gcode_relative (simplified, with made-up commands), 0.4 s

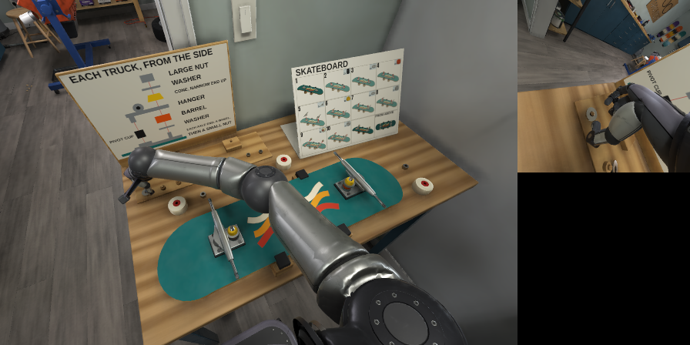R 625 116 50, 0 0 -100, 87 50 0, 23, tips 13 15 91, 13 64 92, 5 37 63, -8 34 56. Base. Head -25 52. Camera 120 -32 634, 56 -26 -79, -42 -91 0

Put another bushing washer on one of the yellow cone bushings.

G91 G1 X9.5 Y3.8 Z-28.7 A0.0 B0.0 C0.0 S23.7
